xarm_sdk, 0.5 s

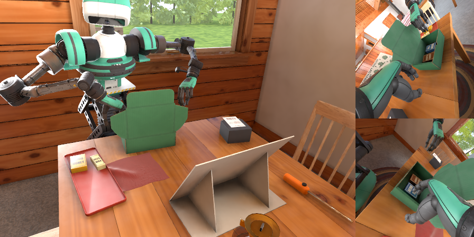R 390 -155 125, 2 -3 -100, 25 97 -2, 66, tips 15 6 125, 24 87 126, 6 87 125, -10 40 66, -21 39 60. L 438 211 144, 22 -11 -97, -33 93 -18, 31, tips 15 -24 125, 23 -70 125, 7 -70 125, -10 -40 66, -21 -39 60. Base. Camera 1284 -562 607, -68 59 -44, 64 77 4
right.set_servo_cartesian([389.7, -154.6, 124.7, -178.7, 1.7, 165.8])
right.set_gripper_position(587)
right.move_thumb(14.6, 5.8, 124.6)
right.move_index(23.5, 86.9, 125.8)
right.move_middle(6.4, 87.4, 125.3)
right.move_ring(-9.7, 40.4, 66.3)
right.move_little(-21.0, 38.9, 59.8)
left.set_servo_cartesian([438.3, 210.6, 143.8, -169.4, 9.6, -158.4])
left.set_gripper_position(275)
left.move_thumb(15.4, -23.6, 124.7)
left.move_index(23.4, -69.7, 125.4)
left.move_middle(6.5, -69.6, 125.0)
left.move_ring(-10.0, -40.1, 66.1)
left.move_little(-21.4, -38.7, 59.8)
base.move(0.0, 0.0, 0.0)

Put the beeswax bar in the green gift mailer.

right.set_servo_cartesian([401.5, -251.9, 106.4, -178.4, 0.3, 172.5])
right.set_gripper_position(593)
right.move_thumb(14.7, 5.9, 124.7)
right.move_index(23.5, 87.0, 125.8)
right.move_middle(6.4, 87.5, 125.3)
right.move_ring(-9.7, 40.4, 65.5)
right.move_little(-20.7, 38.8, 59.8)
left.set_servo_cartesian([438.3, 210.8, 143.8, -169.5, 9.6, -158.4])
left.set_gripper_position(278)
left.move_thumb(15.5, -23.7, 124.7)
left.move_index(23.2, -70.2, 125.1)
left.move_middle(6.5, -69.8, 125.0)
left.move_ring(-10.0, -40.2, 65.8)
left.move_little(-21.1, -38.7, 59.8)
base.move(0.0, 0.1, 0.0)
